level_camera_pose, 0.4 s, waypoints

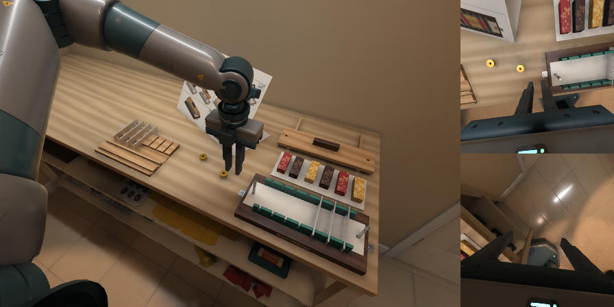R 577 437 139, 0 100 0, 22 0 -98, 128. L 9 449 383, 1 100 0, 89 -1 -46, 20. Base. Camera 562, 0 72 70, 100 0 0
R644609285500600500522500402128 L502612346501600500589499454020 B500500500

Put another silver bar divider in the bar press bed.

L465612368500600500589500454020
